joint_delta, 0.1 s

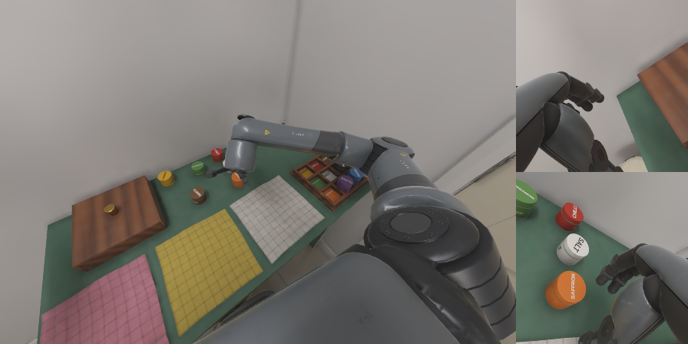R joints 44 60 -44 120 -146 95 -109, 512 -169 901, 1 -14 -99, 96 -29 5, 63, tips 16 7 123, 27 86 125, 6 87 125, -13 40 66. L joints -11 57 35 138 57 -99 34, 420 438 1059, 0 -1 -100, -96 -26 0, 96, tips 17 13 122, 29 -106 123, 6 -107 125, -18 -107 121. Torso joints 626. Base. Head -26 49. Camera 121 -34 1378, 59 -29 -75, -44 -90 0

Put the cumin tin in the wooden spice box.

R541449465473490510499501t500500500i500501500m500500500r500501499 B500500500
